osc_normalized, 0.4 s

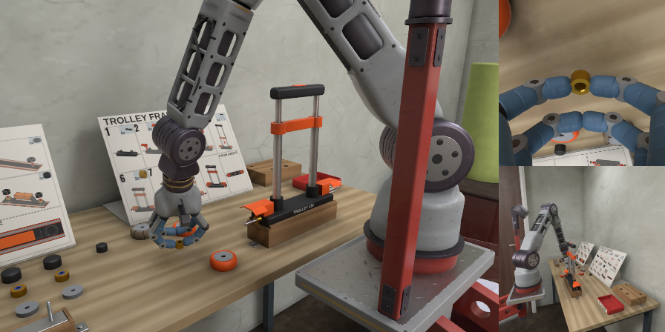R 683 286 36, 28 -9 -96, 35 94 1, 13, tips 18 -15 131, 18 14 131, -18 6 130, -18 -6 130. Base. Camera 14 660 426, 72 -63 -28, -66 -75 0

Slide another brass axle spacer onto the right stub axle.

[0.023, -0.060, 0.106, 0.023, 0.017, -0.014, 1.00, 0.000, 0.009, -0.011, 0.000, -0.012, -0.011, 0.000, -0.024, -0.014, 0.000, 0.024, -0.014, 0.000, 0.000, 0.000]
